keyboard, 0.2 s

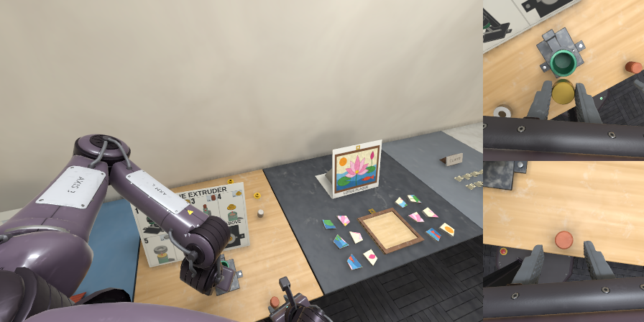R 124 746 77, -17 93 31, 88 0 47, 52. L -70 622 135, 6 98 16, 94 -1 -33, 30. Base. Head 14 45. Camera 822, 0 71 71, 100 0 0

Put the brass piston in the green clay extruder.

L> d1 w4 x30
